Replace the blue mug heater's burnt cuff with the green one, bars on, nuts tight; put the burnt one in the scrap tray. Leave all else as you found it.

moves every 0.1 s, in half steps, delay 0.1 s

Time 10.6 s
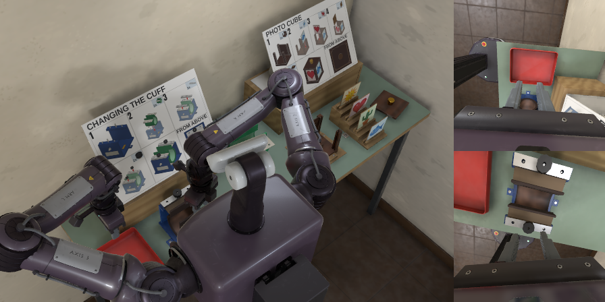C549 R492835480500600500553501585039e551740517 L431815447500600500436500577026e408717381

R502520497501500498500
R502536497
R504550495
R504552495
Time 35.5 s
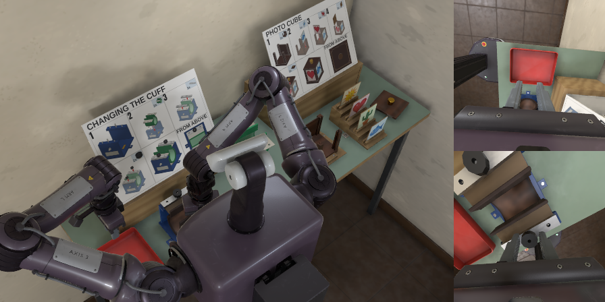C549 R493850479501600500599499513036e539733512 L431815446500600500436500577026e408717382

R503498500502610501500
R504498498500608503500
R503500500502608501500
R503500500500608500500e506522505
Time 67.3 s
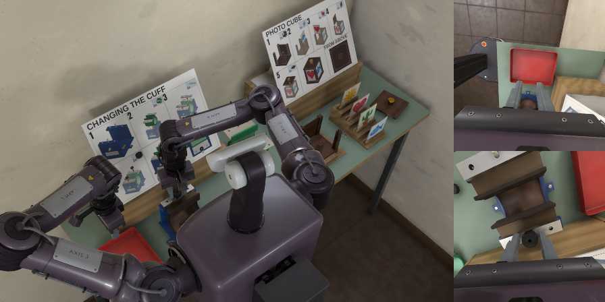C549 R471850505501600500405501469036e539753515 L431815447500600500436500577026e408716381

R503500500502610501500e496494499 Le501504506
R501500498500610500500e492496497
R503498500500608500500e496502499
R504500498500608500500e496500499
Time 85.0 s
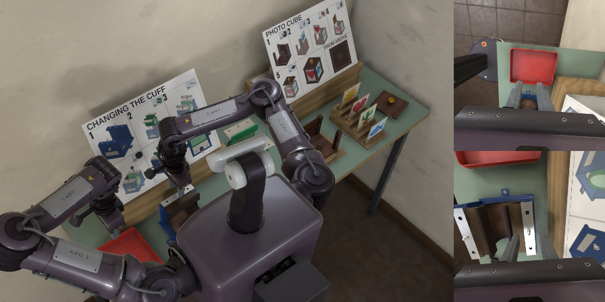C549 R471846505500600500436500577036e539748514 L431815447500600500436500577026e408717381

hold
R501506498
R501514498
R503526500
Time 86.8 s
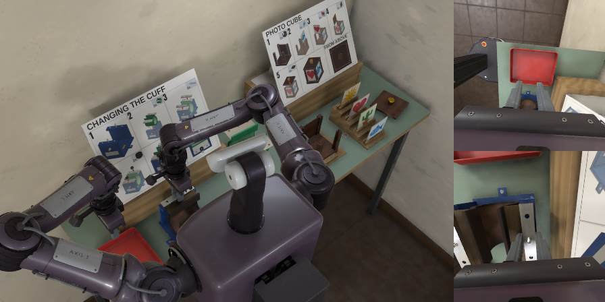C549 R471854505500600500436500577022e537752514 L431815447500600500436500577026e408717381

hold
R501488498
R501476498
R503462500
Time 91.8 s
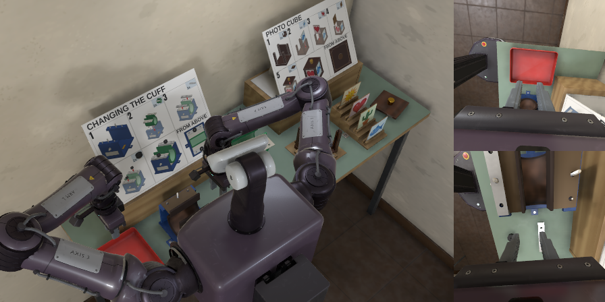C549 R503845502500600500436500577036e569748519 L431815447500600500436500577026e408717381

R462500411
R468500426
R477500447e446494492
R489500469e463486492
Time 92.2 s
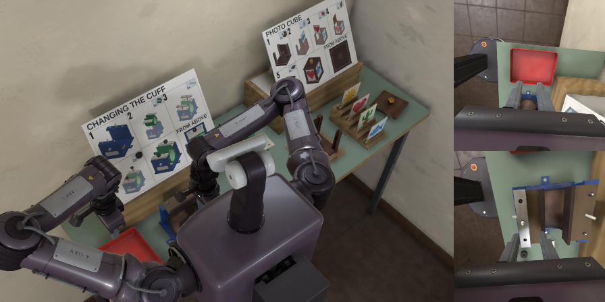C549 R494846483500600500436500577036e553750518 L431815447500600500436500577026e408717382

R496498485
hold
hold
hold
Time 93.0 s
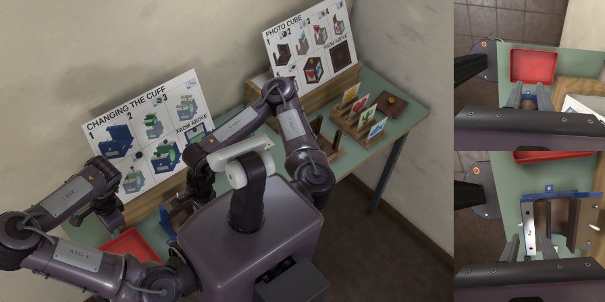C549 R493846479500600500436500577036e548748517 L431815447500600500436500577026e408716382

R502526501
R503532500
R501528498
R501518498
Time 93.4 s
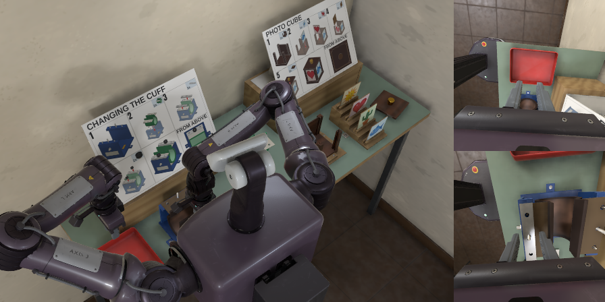C549 R493852479501600500436500577036e547751517 L431815447500600500436500577026e408716382

hold
R503502500
hold
hold
R501498498502502501476
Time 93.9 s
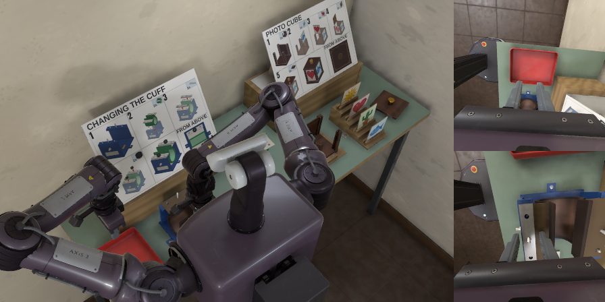C549 R493854479500600500436500577036e547753517 L431815446500600500436500577026e408716382

hold
R504498498500500500500
hold
hold
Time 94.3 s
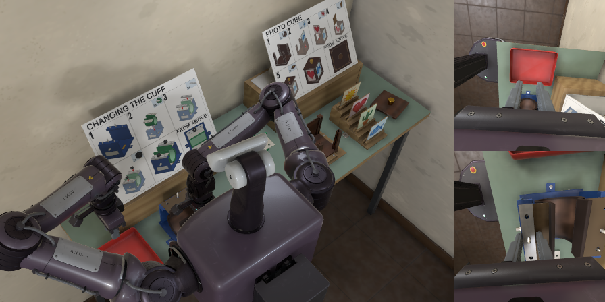C549 R493854479500600500437500577022e547753517 L431815447500600500436500577026e408716382

hold
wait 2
R501488498
R501476498
R503462500
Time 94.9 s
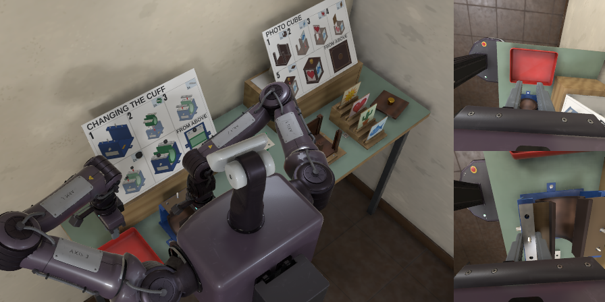C549 R493853479500600500437500577021e547753517 L431815447500600500436500577026e408716382

R506454502
R510462510
R519476522
R534488541
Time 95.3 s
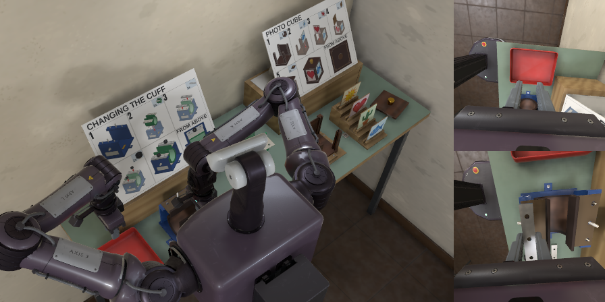C549 R493845479500600500436500577021e550748518 L431815447500600500436500577026e408716382

R549496557e569486505
R558498572
R562498577
R565498580
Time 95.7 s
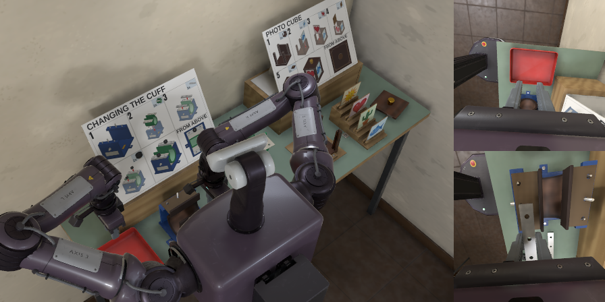C549 R503843492500600500436500577021e565746519 L431815447500600500436500577026e408717382

R564500578
R558512572
R550530560
R534554541e515516496
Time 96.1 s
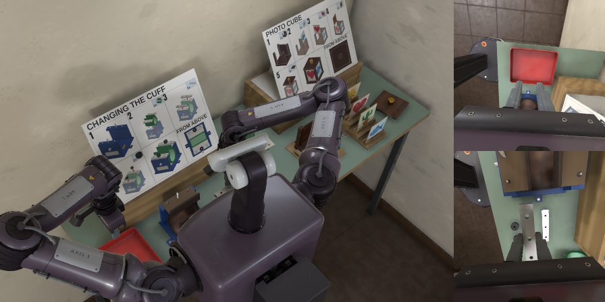C549 R517844510500600500436500577021e584747516 L432815447500600500436500577026e408717382

R520576523e492522504
R508590509e474532511
R503596500
R500590497
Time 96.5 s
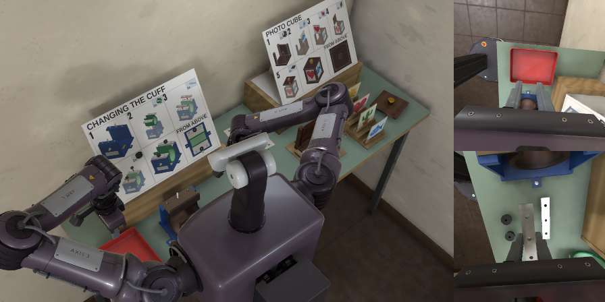C549 R522861516501600500436500577021e585752516 L431815447500600500436500577026e408717382

R500578497e479552501
R501556498
R501538498
R500526497
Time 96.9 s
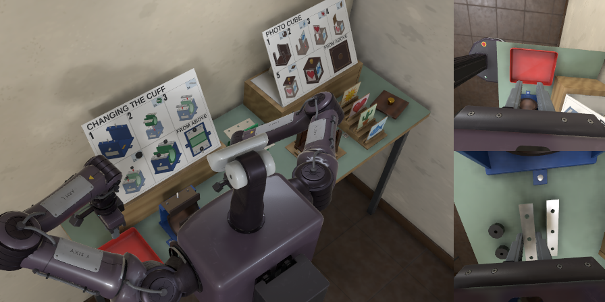C549 R522878516501600500436500577021e580762517 L431815447500600500436500577026e408717382

R500520497500500500512
R501510498
hold
R501500498
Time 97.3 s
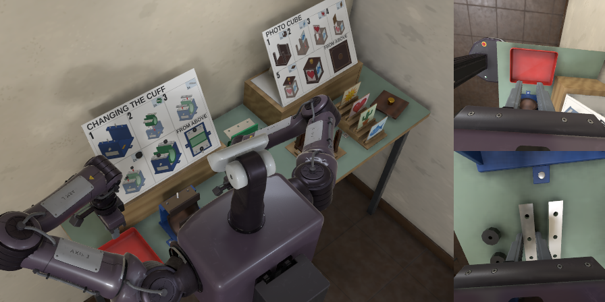C549 R522883516500600500436500577021e578764517 L431815447500600500436500577026e408717382

hold
hold
hold
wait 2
R501488498
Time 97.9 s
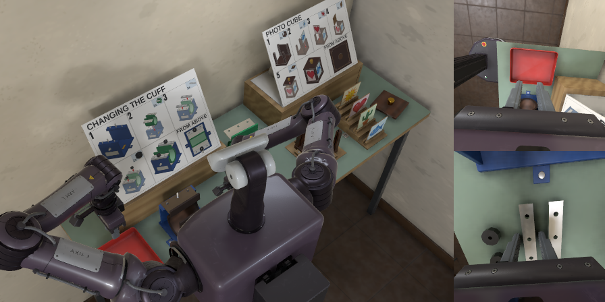C549 R522883516500600500437500577033e578764517 L431815447500600500436500577026e408717382

R501476498500500500492
R500458497
R500440497500502500500
R501422498 L509502502
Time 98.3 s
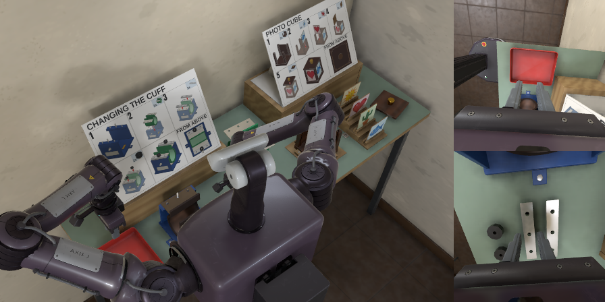C549 R522876516500600500437500577025e580762516 L431815447500600500436500577026e408717382

R502408501500502500500 L520506510
R506406512500502500500e524458495 L535512524
R509414527500502500500 L549518535
R514430548500504500500 L565522544
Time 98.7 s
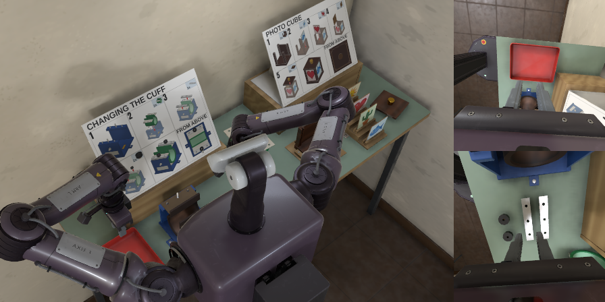C549 R523856518500600501438499578025e587754515 L437817451500600500436500577026e409717387

R518448566 L574526551e527504591
R522468580498502499500 L579528555e533510595
R524484588 L579528555e538516592
R524492591501502498500 L577528554e542520587
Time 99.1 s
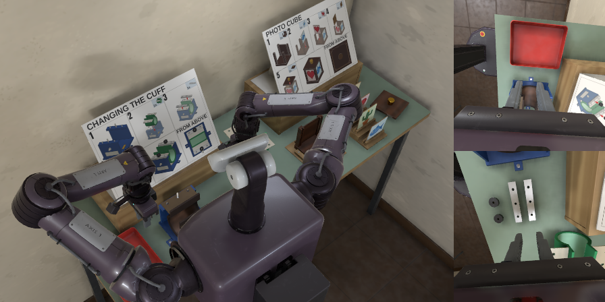C549 R527847534500600500440500580025e592749513 L453823463500600500436500577026e414718406

R525496592501504498500 L576528552e547524583
R525496589 L576528552e552524577
R525498587502502501500 L576528552e557528574
R521498579 L574532551e559532568
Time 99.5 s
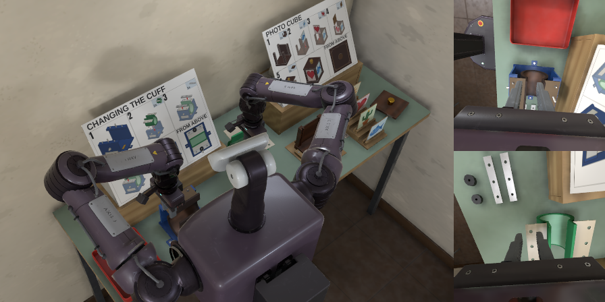C549 R532846555500600499441501581025e588749515 L470830475500600500436500577026e425723425

R517498563503502500500 L571536549e561536562
R510496543501502498500 L557540538e553540550
R506496522 L541544526e541536536
R502496507 L522536511
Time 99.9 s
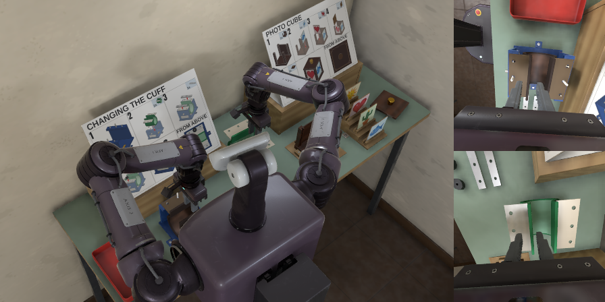C549 R536846569500600500442500582025e582749516 L485839486500600499436500577026e438730438

L507524500
L500512497
L500502497501502498500
hold
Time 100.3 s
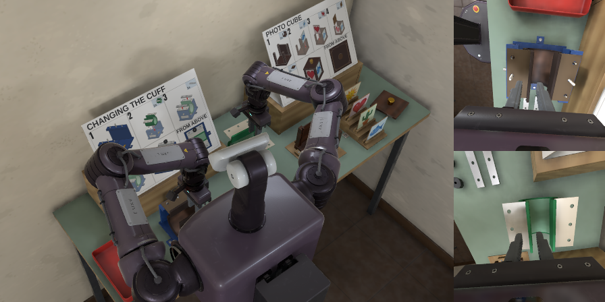C549 R536846569500600500442500582025e581749517 L487844487500600500436500577026e442734441

L500498497
hold
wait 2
R499498494
hold
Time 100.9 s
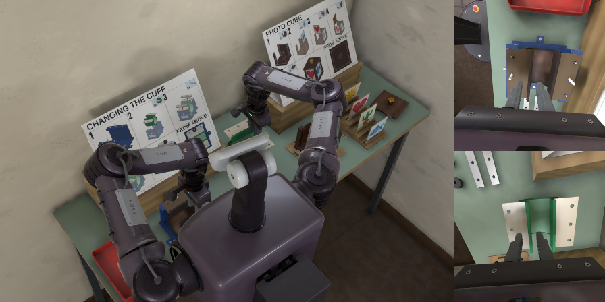C549 R536846569500600500442500582025e581749517 L487844487500600500437500577026e441734441

hold
hold
R500506497 L500508497
R500516497 L500518497
R499530494 L500532497
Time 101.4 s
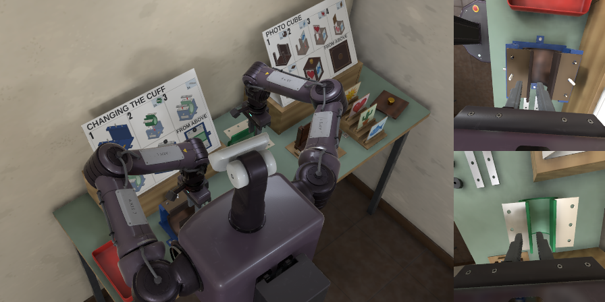C549 R536847569500600500442500582025e581749517 L487844487500600500436500577026e441735441

R498538496 L498540496
R500534497 L498534496
R500520497 L498522499502498501500
R499508494 L500510497
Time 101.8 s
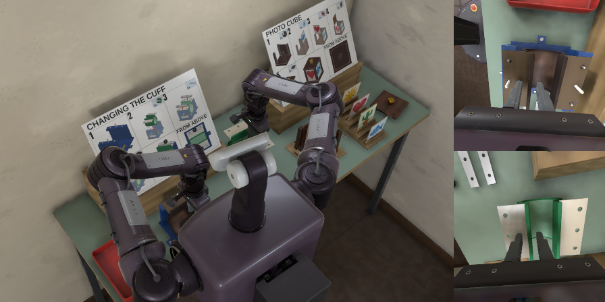C549 R536855569500600500442500582025e579753517 L487852487500600500436500577026e442740443

L501502496500500500500
hold
hold
R500498497500500500475 L499498494500500500474
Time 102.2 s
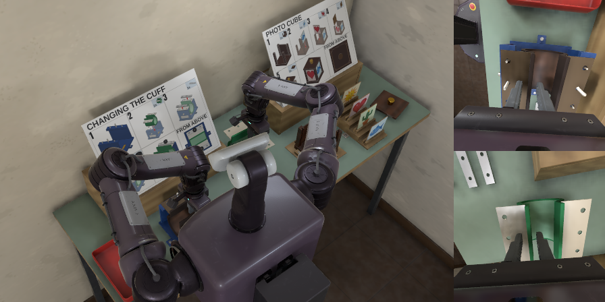C549 R536856569500600500442500582025e579754517 L487854487500600500436500577026e443741443

L498498493
hold
hold
hold
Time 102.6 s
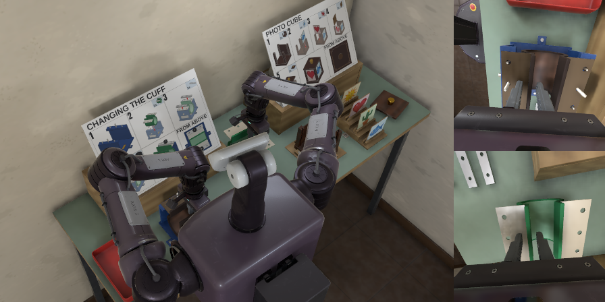C549 R535856569500600500442500582018e579754517 L486854487500600500436500577017e442741443

hold
hold
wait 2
R501486498 L500488497
R501472498 L500474497
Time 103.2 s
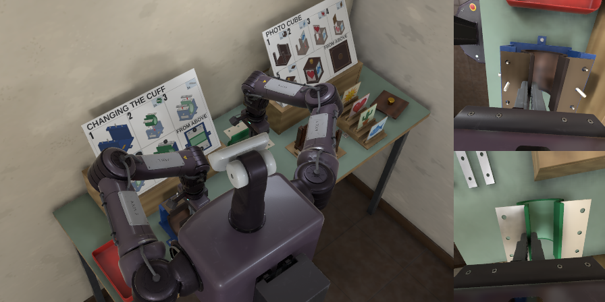C549 R536856569501600500442501582006e579754517 L486853486500600500436500577006e442741443

R498450496 L500458497e499472494
R499432492502500501500 L498446493e497464490
R506424482 L490450487e488470486
R511428468 L479464479e480476483
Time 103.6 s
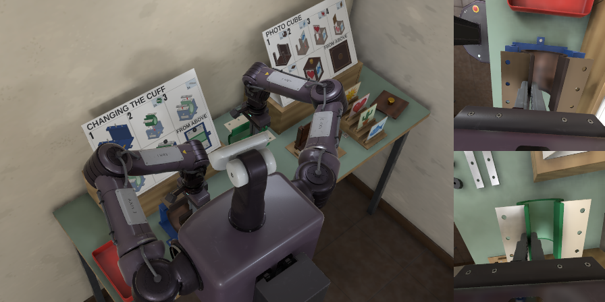C549 R536845569500600500442500582006e582749517 L486844486500600500436500577006e441735441

R519446449500498500500 L459480464
R524464428 L439492448
R523482410500496500500 L426498436
R515492401 L420496430e436486442
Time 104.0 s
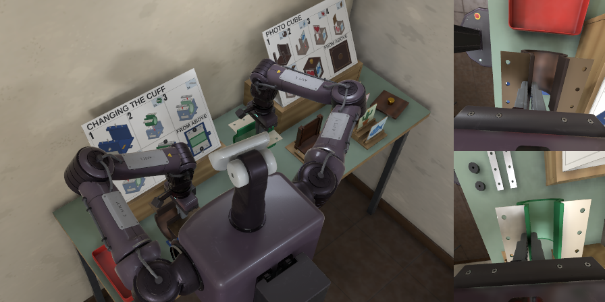C549 R540835556500600500441500581006e594746512 L475841478500600500436500577006e432731435

R499496396500496500500 L417496427e443482436
R479496399499494502500 L418498430e446484432
R457498407499494502500e491494506 L415498433e450488427
R441498415500496500500 L416498436e446502419
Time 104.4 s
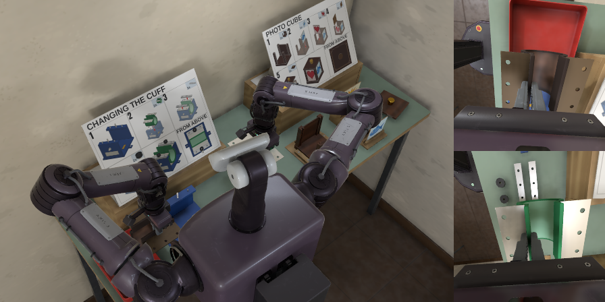C549 R539835534500600500438500579006e604748507 L457841462500600500436500577006e418727419

R432498421500496500500 L421498442e446524416
R427498424 L432500451e452534421
R424498428e424476530 L454498465e470528444
R423496429e413472529 L474496478e486520469
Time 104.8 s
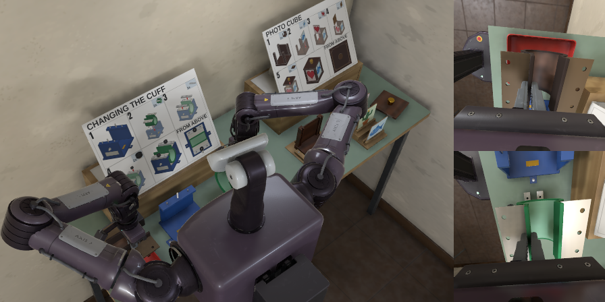C549 R523835517500600500437500577006e595745512 L441841451500600500436500577006e406731401

R424496432e408482525 L488498489e494506485
R424500435e407492520
R430506440e408500513
R438514446e418506508
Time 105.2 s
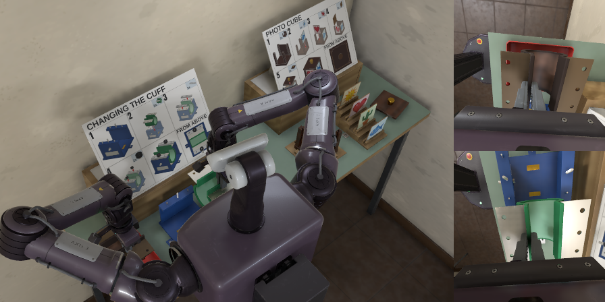C549 R508835505500600501437500577006e575741517 L438841449500600500436500577006e404733396

R445520450e420512502 L502496497
R448524453e421514498
R449526454
R453524459
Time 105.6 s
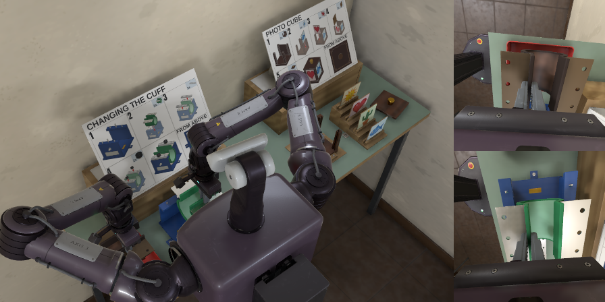C549 R493841492500600500437500577006e557743518 L438841449500600500436500577006e404733396

R467516470
R482508481
R493502490
R500498497
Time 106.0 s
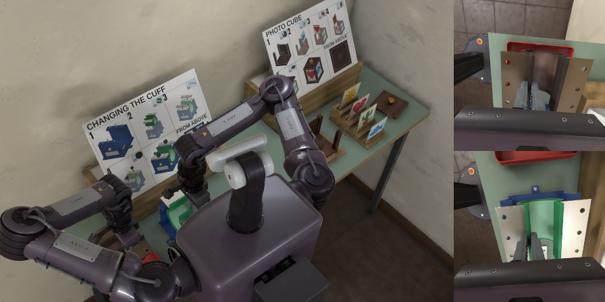C549 R486845486500600500437500577006e547746517 L438841449500600500436500577006e404733396

hold
hold
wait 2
R503496500 L502496501
R503498502
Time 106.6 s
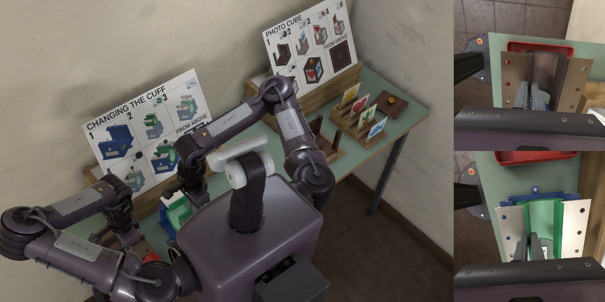C549 R486845486500600500437500577006e546746517 L438841449500600500436500577006e404733396

R504498501
hold
hold
hold
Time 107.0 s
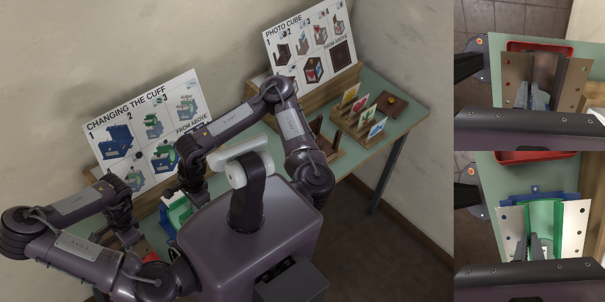C549 R486845487500600500437500577006e546746517 L438841449500600500436500577006e404733396

R501504498 L503508500
R501512498 L503520500
R503516500 L501536498e492540507
R503518500 L501546498e493552510
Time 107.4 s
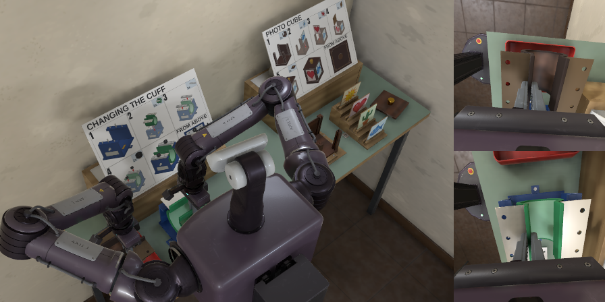C549 R486847487500600500437500577006e546747517 L438845449500600500436500577006e404735397

R501520498 L502542497e494546505
R501520498 L503530500e494540501
R502516497 L504522498
R504512498 L502516497502500501500
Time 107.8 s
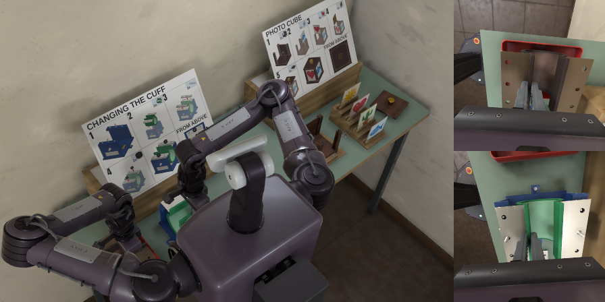C549 R486852487500600500436500577006e545750517 L438854449500600500436500577006e402745398

R503506500 L501506498
L501502498
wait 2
L501498498
hold
